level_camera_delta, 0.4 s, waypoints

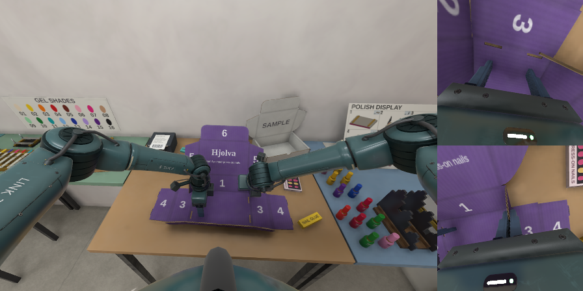R 124 546 400, 4 89 46, 100 -2 -5, 4. L -62 597 362, 0 100 0, 5 0 100, 72. Base. Head 0 40. Camera 1431, 0 64 77, 100 0 0

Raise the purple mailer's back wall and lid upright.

R494542474496496502501 L490450500500495500533 B500500500
